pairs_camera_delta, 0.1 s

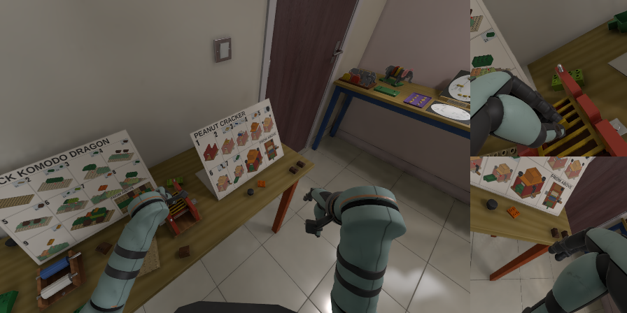R 202 151 480, 0 73 68, 4 -68 73, 81, tips 13 -10 103, 18 89 104, 3 90 105. L -216 152 637, 26 48 84, 66 54 -51, 0, tips 12 -33 104, 16 -44 105, 3 -45 105. Base. Head 2 40. Camera 1417, 0 -71 -70

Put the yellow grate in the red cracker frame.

R: position x=+0 y=+0 z=+0 | L: position x=+1 y=+3 z=+4 rotation rx=-2.4 ry=-1.7 rz=+1.8 thumb thumb_x=+2 thumb_y=-16 thumb_z=-6 index index_x=+0 index_y=+11 index_z=-5 middle middle_x=+0 middle_y=+4 middle_z=-2
